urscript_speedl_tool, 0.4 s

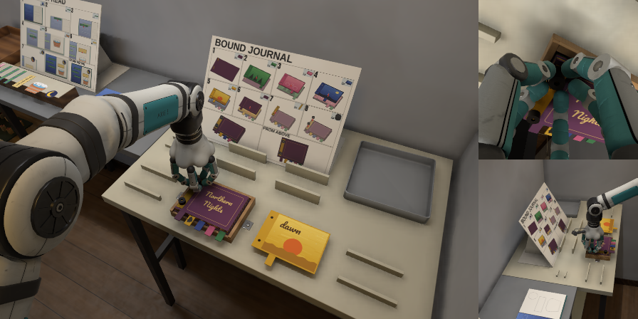R -129 652 562, 0 100 0, 58 0 -82, 23, tips 0 -18 146, 19 -6 146, 11 15 146, -10 19 147, -18 -6 146. Base. Camera 703, -2 72 70, 100 3 0

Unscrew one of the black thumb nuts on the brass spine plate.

speedl(in_tool([0.001, -0.001, 0.001, -0.01, 0.00, 1.44]), a=5)
rq_move(233)
set_thumb([0.000, 0.004, -0.003])
set_index([-0.009, 0.000, -0.005])
set_middle([-0.004, -0.007, -0.004])
set_ring([0.004, -0.004, -0.004])
set_little([0.003, 0.001, -0.004])
set_base([0.000, 0.000, 0.000])
